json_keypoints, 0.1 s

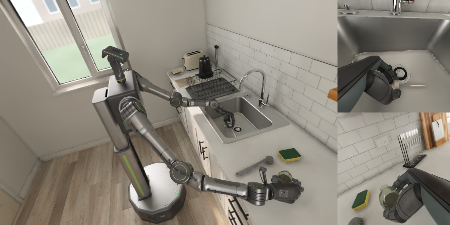R 735 -737 998, 56 60 -58, 75 -66 3, 54, tips 19 12 148, 25 84 150, 5 84 150, -15 76 144, -33 77 130. L 808 -39 779, -9 -56 -82, -97 -14 21, 23, tips 19 -32 148, 28 -72 150, 7 -74 150, -12 -52 66, -26 -50 60. Camera 215 -1166 1880, 7 82 -57, 96 -21 -19
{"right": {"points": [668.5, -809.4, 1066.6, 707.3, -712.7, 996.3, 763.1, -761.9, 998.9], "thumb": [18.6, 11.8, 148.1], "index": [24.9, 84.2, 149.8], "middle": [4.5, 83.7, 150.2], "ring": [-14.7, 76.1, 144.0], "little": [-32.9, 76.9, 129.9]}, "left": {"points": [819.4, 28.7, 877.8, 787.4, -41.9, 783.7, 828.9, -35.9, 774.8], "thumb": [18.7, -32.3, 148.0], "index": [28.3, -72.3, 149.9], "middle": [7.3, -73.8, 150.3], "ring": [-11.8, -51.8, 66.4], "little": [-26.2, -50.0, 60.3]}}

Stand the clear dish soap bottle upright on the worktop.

{"right": {"points": [668.8, -809.3, 1063.7, 711.7, -716.4, 993.6, 758.7, -757.8, 995.4], "thumb": [18.6, 10.8, 148.1], "index": [24.9, 85.2, 149.8], "middle": [4.5, 84.7, 150.2], "ring": [-14.7, 77.1, 144.0], "little": [-32.7, 77.7, 129.9]}, "left": {"points": [819.8, 28.0, 877.6, 788.3, -42.2, 783.0, 829.3, -36.1, 774.4], "thumb": [18.8, -31.3, 148.0], "index": [28.3, -73.3, 149.9], "middle": [7.3, -74.8, 150.3], "ring": [-11.9, -52.0, 66.0], "little": [-25.7, -50.0, 60.4]}}
